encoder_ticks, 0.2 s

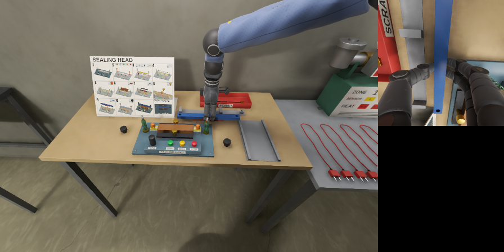R joints 117 28 -126 104 -62 18 -11, 772 -154 35, -1 0 -100, -99 12 1, 22, tips 0 -25 176, 15 20 178, -15 20 178. Torso joints 603. Base. Head -4 43. Camera 140 -11 573, 72 -5 -69, -7 -100 0
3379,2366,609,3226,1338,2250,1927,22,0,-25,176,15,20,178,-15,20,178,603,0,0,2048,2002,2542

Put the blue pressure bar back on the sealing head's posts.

3388,2367,614,3227,1330,2259,1927,7,0,-2,167,15,2,171,-15,2,171,603,0,0,2048,2002,2542
